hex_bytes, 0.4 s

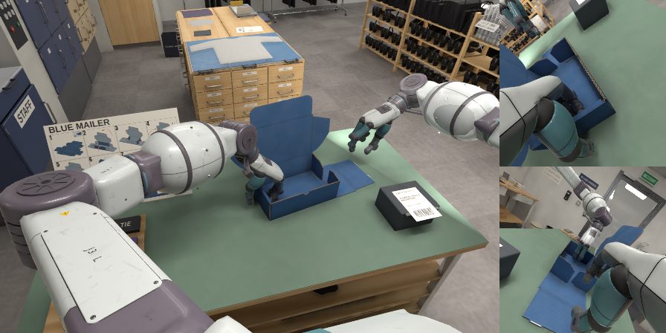R 344 619 827, -36 92 -15, -85 -39 -35, 31, tips 23 23 146, 23 94 149, 9 54 92. L 11 685 675, -23 97 -3, -90 -22 -38, 44, tips 21 -26 153, 29 -89 154, 6 -90 155. Base. Camera 1535, -2 64 77, 100 3 0

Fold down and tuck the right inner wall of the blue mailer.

7FA7598EE800800800B537F78017FE80A7F07E98008008008008008008008008008018008008008097F3800800800800800800800
